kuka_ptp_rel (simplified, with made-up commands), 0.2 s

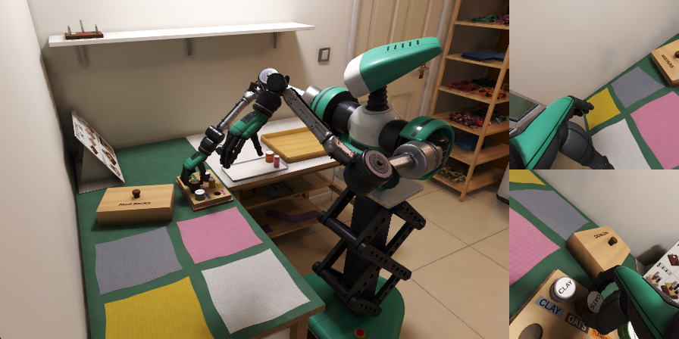R joints -43 118 20 92 83 -24 38, 563 -434 73, 1 -1 -100, 100 -8 1, 35, tips 14 20 124, 23 69 126, 6 71 125, -10 43 56, -22 42 51. L joints 98 10 -54 81 48 -107 52, 566 -4 375, 0 1 -100, -100 0 0, 96, tips 15 12 123, 21 -106 124, 4 -106 125, -13 -107 122, -28 -104 102. Torso joints 244. Base. Camera 992 795 815, -45 -76 -47, -86 50 0

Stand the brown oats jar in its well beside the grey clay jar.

R: PTP_REL {A1 -0.12, A2 0.02, A3 -0.03, A4 0.00, A5 -0.17, A6 0.14, A7 0.19}
R: GRIP(20.2)
